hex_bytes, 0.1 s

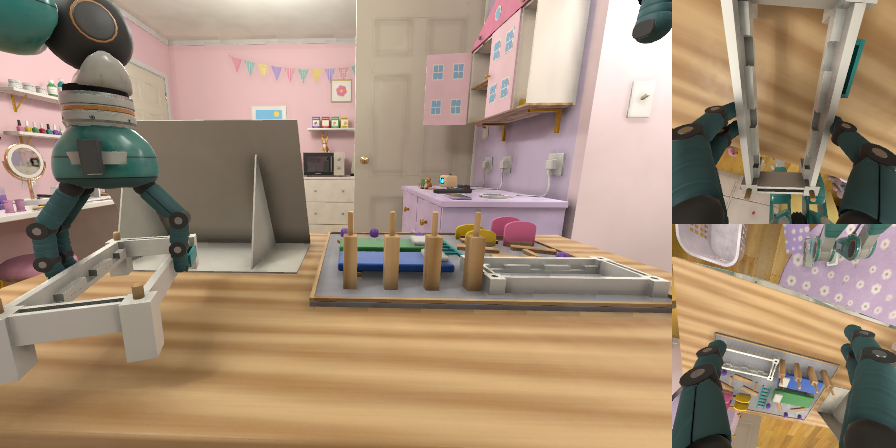R 250 -83 194, 0 100 0, -95 0 -31, 126, tips 0 -75 146, 12 74 147, -12 74 147. L -237 109 314, 0 100 1, 95 -1 30, 91, tips 0 56 146, 12 -53 147, -12 -53 147. Base. Head -18 11. Camera 987, 0 20 98, 100 0 0

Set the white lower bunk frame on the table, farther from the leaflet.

8008008008008008000008008008008008008008008008007C984380B8017FC992648800800800800800800800800800800800800800800
